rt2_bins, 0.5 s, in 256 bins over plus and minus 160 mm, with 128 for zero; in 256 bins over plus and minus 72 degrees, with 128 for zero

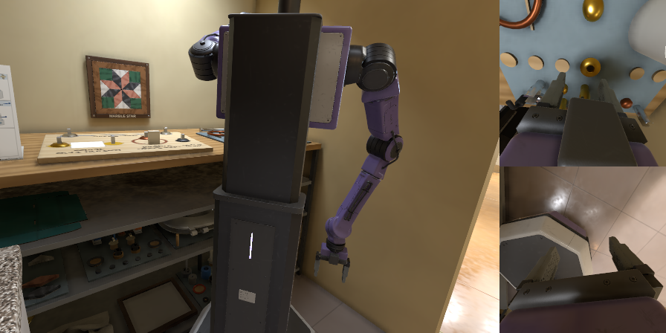R 200 -241 421, 0 0 -100, 0 -100 0, 94. L 596 192 944, 0 0 -100, 78 -63 0, 64. Base. Camera -738 -131 1082, 93 25 -27, 27 -96 7

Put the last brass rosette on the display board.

0 128 128 128 128 128 128 0 133 126 120 128 128 131 83 128 128 128
